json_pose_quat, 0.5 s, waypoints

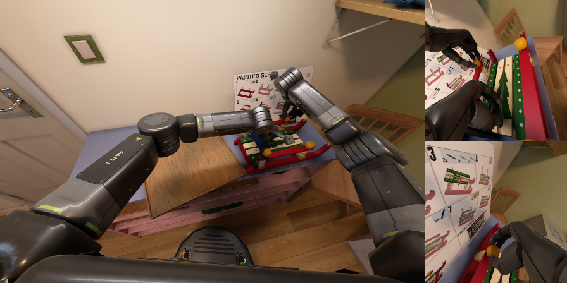R 617 -323 137, 0 1 -100, 35 -94 -1, 19, tips 13 28 124, 25 62 126, 6 63 125, -10 42 57, -22 41 51. L 496 -212 79, 0 0 -100, -73 68 0, 15, tips 14 -32 124, 23 -62 126, 6 -62 125, -10 -40 66, -21 -39 60. Base. Head 3 49. Camera 86 2 581, 63 4 -77, 5 -100 0
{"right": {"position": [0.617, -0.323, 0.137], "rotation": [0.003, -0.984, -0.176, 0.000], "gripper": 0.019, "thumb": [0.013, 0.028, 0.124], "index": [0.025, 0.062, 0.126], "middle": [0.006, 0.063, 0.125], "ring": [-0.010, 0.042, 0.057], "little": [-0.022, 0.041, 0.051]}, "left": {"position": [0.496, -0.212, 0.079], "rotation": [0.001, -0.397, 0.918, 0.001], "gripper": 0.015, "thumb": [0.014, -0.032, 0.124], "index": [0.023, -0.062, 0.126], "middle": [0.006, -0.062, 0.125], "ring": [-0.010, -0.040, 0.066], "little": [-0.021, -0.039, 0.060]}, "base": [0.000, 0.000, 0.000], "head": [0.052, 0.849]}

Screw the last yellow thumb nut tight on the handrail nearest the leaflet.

{"right": {"position": [0.619, -0.323, 0.135], "rotation": [0.006, -0.915, -0.403, 0.002], "gripper": 0.028, "thumb": [0.013, 0.022, 0.124], "index": [0.025, 0.068, 0.126], "middle": [0.006, 0.068, 0.126], "ring": [-0.010, 0.041, 0.058], "little": [-0.021, 0.041, 0.052]}, "left": {"position": [0.495, -0.208, 0.062], "rotation": [0.002, -0.399, 0.917, 0.003], "gripper": 0.026, "thumb": [0.018, -0.022, 0.126], "index": [0.024, -0.062, 0.126], "middle": [0.007, -0.064, 0.125], "ring": [-0.010, -0.040, 0.065], "little": [-0.021, -0.039, 0.059]}}
